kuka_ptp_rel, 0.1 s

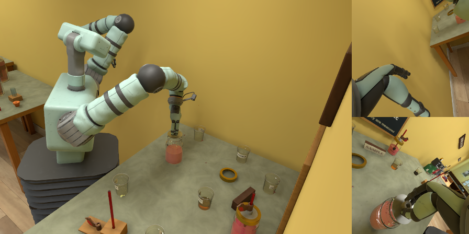R joints 134 35 -116 94 -95 121 -50, 436 -109 153, -1 0 -100, -30 -95 0, 15, tips 13 25 104, 19 52 106, 4 52 105. L joints 146 35 68 137 -78 -124 -104, 132 434 260, 0 0 -100, -100 0 0, 81, tips 13 10 103, 18 -89 104, 3 -89 105. Torso joints 234. Camera 240 -990 759, 19 84 -51, 98 -19 5

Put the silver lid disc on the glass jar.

R: GRIP(0.6)
L: PTP_REL {A1 -0.03, A2 -0.10, A3 0.00, A4 0.05, A5 0.00, A6 0.00, A7 0.04}
